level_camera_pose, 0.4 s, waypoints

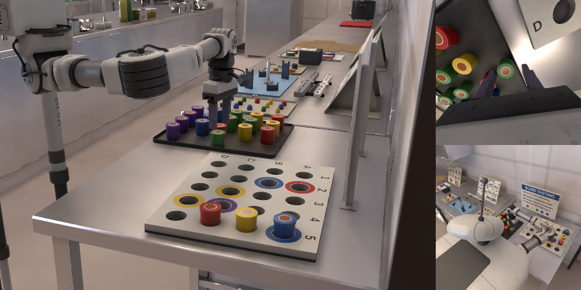R 11 403 1290, -1 100 0, -52 -1 -85, 56. Base. Camera 487, 1 34 94, 100 -2 0
R503601572499600500448499415056 B500500500

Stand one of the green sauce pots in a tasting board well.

R503604575499600500447500415056 B499500500
